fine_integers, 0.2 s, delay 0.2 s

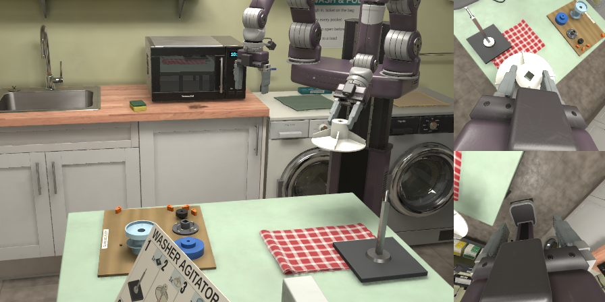R 458 -168 357, 0 0 -100, 0 -100 0, 94. L 455 156 298, 71 1 -70, 1 -100 -1, 51. Base. Camera 1938 786 761, -77 -54 -34, -58 81 2
45764,-16790,35654,31380,5,72,9400,45519,15624,29823,-28916,-104,-12064,5111,0,0,0

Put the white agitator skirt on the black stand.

45939,-16896,35572,31393,0,39,9400,45671,15516,29827,-28922,-92,-12057,4112,681,10916,-675
